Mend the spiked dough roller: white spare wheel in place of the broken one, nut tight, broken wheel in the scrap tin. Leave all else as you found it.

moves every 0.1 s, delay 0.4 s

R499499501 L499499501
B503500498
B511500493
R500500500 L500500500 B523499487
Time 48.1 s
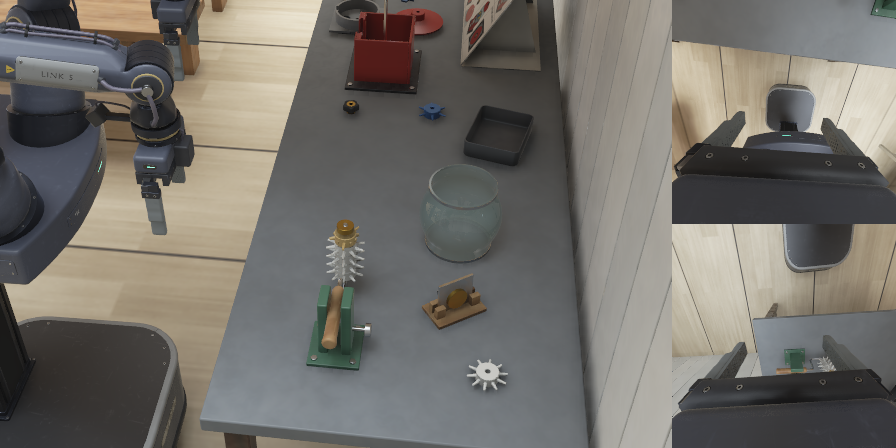C542 R435732523500600500511500599110e359655515 L431725615500600500489500401110e376649668

B534498481
B545498475
B553497469
B559497466
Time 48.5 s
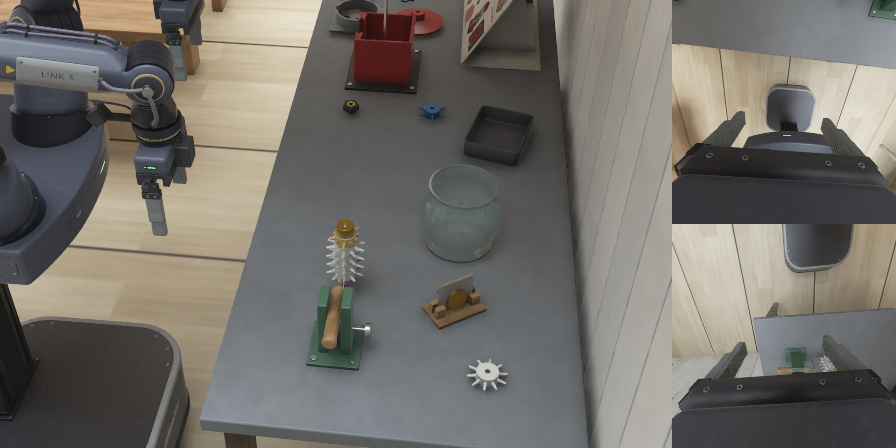C542 R437732521500600500513500599110e362655514 L436725613500600500487500401110e382649666

B564496463
B566496462
B568496461
B566496462
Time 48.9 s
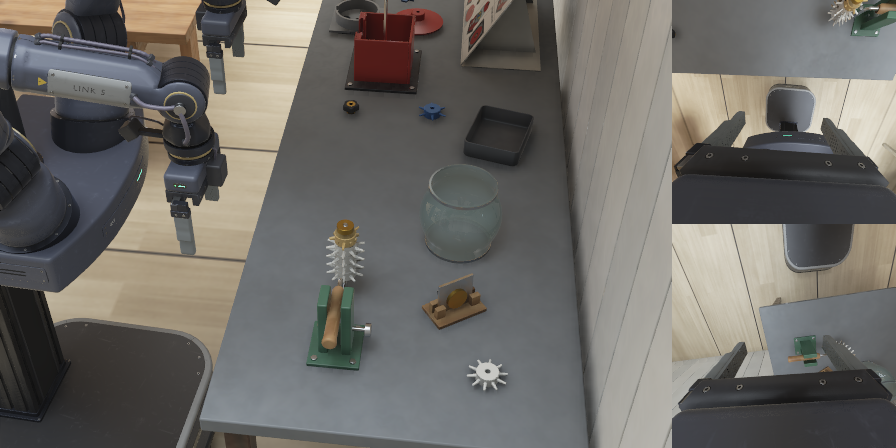C542 R452732509500600500522500598110e376655508 L458725600500600500478500402110e409649658

B561496465
B554497469
B547498472
B538498478
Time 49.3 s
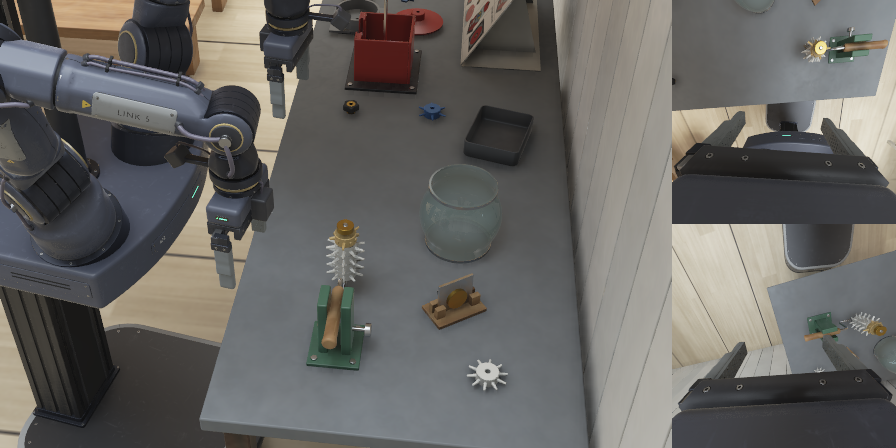C542 R469732491500600500533500594110e393655499 L486725581500600500467500405110e443649644

B528499484
B517500491
hold
hold
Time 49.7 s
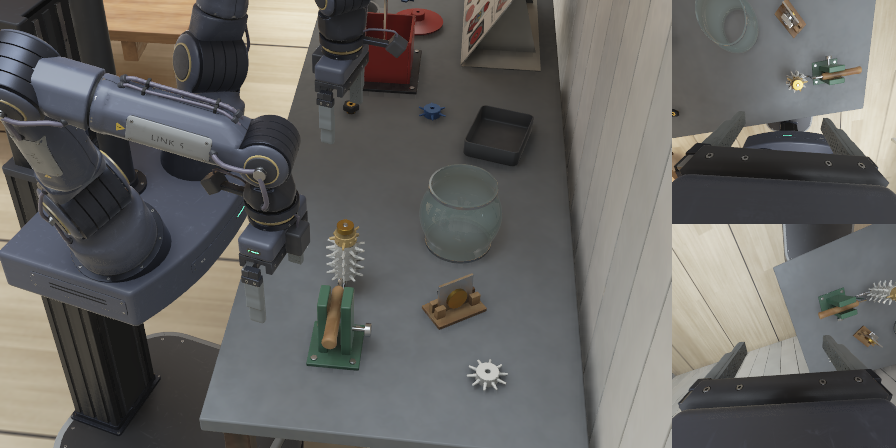C542 R478732478500600500540500592110e402655493 L502725566500600500460500408110e462649635

hold
hold
hold
hold
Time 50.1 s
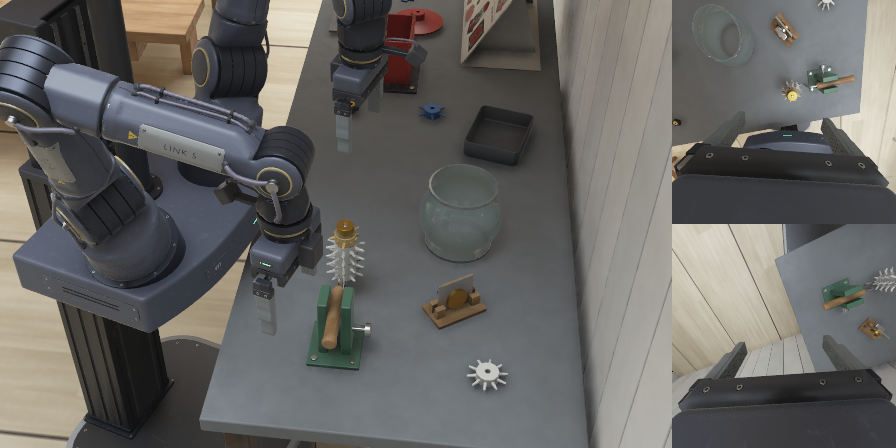C542 R481732474500600500542500591110e406655490 L506725562500600500458500409110e471649630

hold
R500501506500502500460 L501502506500500500460
R502504513500504500460 L503505512500500500460
R505508525500508500460 L506509523500500500460
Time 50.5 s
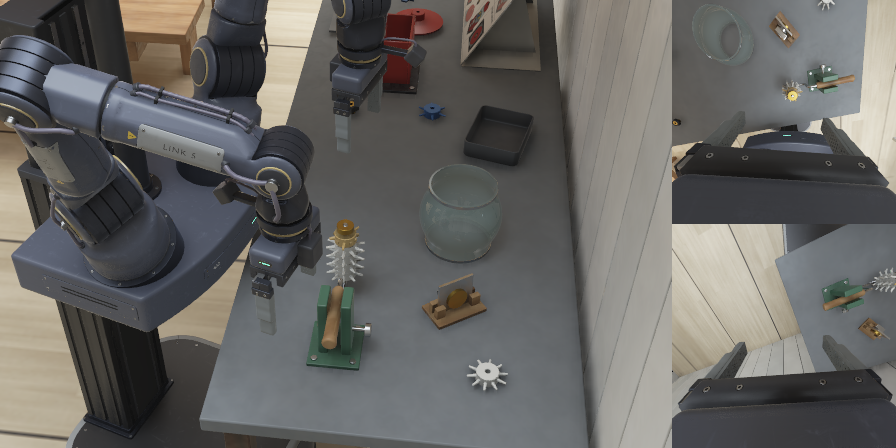C542 R481732474500600500542500591110e407655489 L507725562500600500458500409110e471649629

R507511536500512500500 L510513533
R509513544500515500500 L512516540
R510514548500516500460 L513518544500500500460
R510515549500516500461 L514519546500500500469
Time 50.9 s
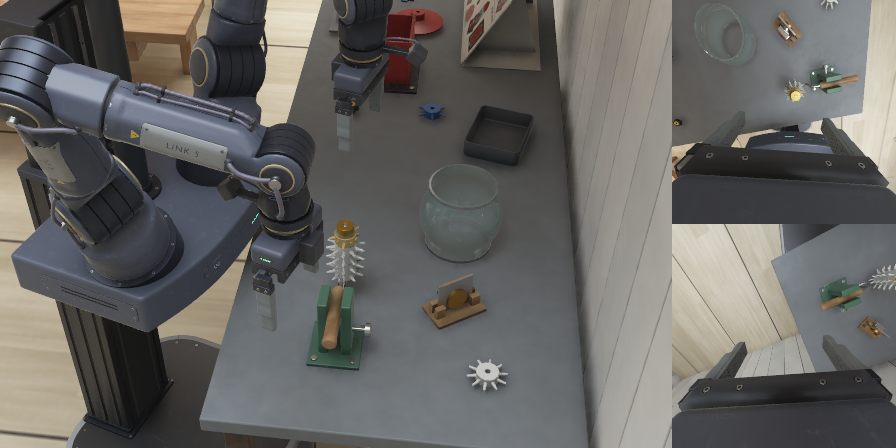C542 R482734479500600500548500588110e408655489 L508728567500600500458500409110e470650632

R511515549500517499500 L514519546
R511516550500518499500 L514519546
R510516550500518500500 L514519546500500499500
R510516550501517500500 L513518543
